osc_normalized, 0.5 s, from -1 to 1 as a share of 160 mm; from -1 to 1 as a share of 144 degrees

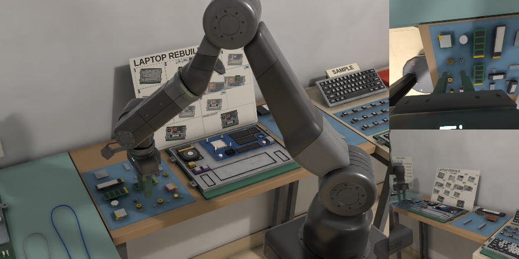R 419 336 51, 0 -1 -100, 100 1 0, 32. Base. Camera -507 653 835, 76 -38 -52, -45 -89 -1

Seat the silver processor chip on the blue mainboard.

[-0.086, 0.450, -0.042, 0.001, 0.000, -0.003, 0.43, 0.000, 0.000, 0.000]
